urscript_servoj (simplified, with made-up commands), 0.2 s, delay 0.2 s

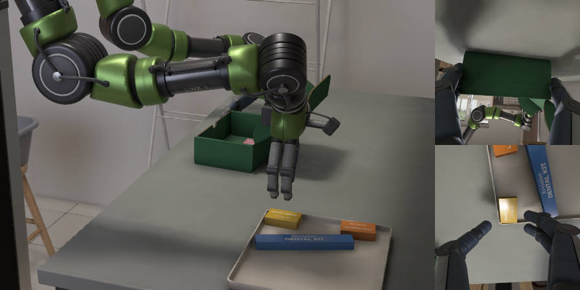R joints -1 19 82 40 -95 101, 586 -138 80, 0 0 -100, -7 -100 0, 50, tips 0 -34 145, 12 33 147, -12 33 147. L joints 39 7 75 65 -86 149, 457 288 40, -9 -83 -56, 99 -11 0, 126, tips 0 75 145, 12 -71 147, -12 -75 145. Torso joints 718. Base. Camera 721 -1247 558, -21 91 -35, 97 23 2
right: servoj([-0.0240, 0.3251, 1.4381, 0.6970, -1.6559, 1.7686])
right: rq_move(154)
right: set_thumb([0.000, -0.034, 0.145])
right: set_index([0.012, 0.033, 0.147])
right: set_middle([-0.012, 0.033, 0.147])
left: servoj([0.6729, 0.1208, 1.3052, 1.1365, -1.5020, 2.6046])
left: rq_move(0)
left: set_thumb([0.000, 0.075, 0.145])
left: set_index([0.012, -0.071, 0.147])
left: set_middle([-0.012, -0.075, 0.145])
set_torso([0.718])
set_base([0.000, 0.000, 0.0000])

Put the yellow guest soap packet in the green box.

right: servoj([-0.0238, 0.3170, 1.3743, 0.6886, -1.5791, 1.7489])
right: rq_move(161)
right: set_thumb([0.000, -0.033, 0.145])
right: set_index([0.012, 0.031, 0.147])
right: set_middle([-0.012, 0.031, 0.147])
left: servoj([0.6727, 0.1208, 1.3041, 1.1375, -1.5012, 2.6033])
left: rq_move(21)
left: set_thumb([0.000, 0.062, 0.148])
left: set_index([0.012, -0.059, 0.150])
left: set_middle([-0.012, -0.069, 0.147])
set_base([0.000, 0.000, -0.0002])
